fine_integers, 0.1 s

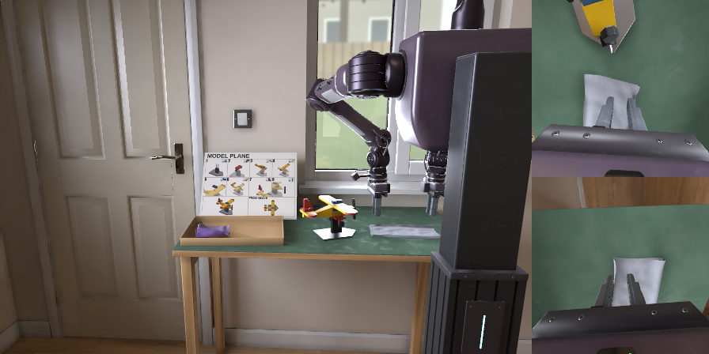R 471 -109 76, 0 5 -100, -100 -5 0, 22. L 461 99 75, 0 -2 -100, 100 4 0, 22. Base. Camera -921 419 514, 97 7 -21, 7 -100 -1
47149,-10937,7560,-22531,21390,460,2202,46086,9890,7455,21608,22596,-184,2185,0,0,0

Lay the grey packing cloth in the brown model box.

47285,-11155,7365,-22522,21405,506,2202,46210,9684,7370,21659,22623,-195,2185,6,-6,1
